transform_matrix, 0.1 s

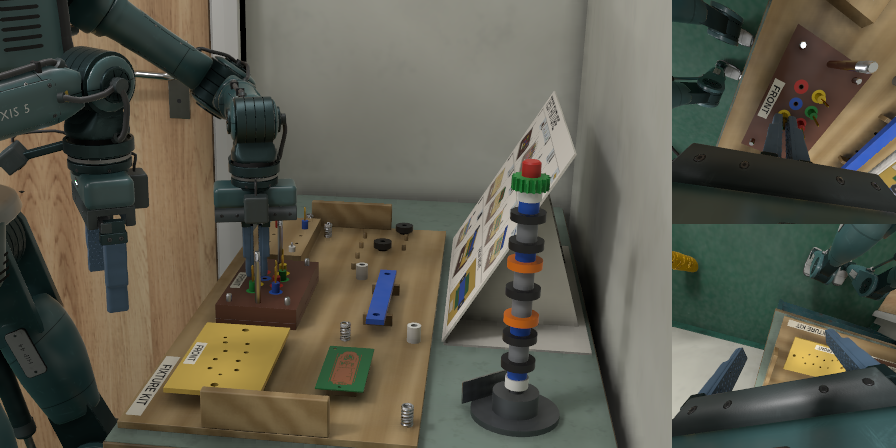R 301 -278 177, -1 0 -100, -50 87 1, 110. L 383 70 66, 0 0 -100, 97 25 0, 7. Base. Camera 669 -1205 557, -13 94 -31, 99 14 1
right matrix: -0.869 -0.495 -0.009 0.301 -0.495 0.869 0.003 -0.278 0.006 0.007 -1.000 0.177; gripper: 0.110
left matrix: -0.252 0.968 0.003 0.383 0.968 0.252 -0.001 0.070 -0.002 0.003 -1.000 0.066; gripper: 0.007
base: 0.000 0.000 0.000

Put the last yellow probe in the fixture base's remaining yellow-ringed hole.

right matrix: -0.869 -0.495 -0.008 0.301 -0.495 0.869 0.003 -0.278 0.006 0.007 -1.000 0.177
left matrix: -0.253 0.967 0.004 0.383 0.967 0.253 -0.001 0.070 -0.002 0.004 -1.000 0.066; gripper: 0.017
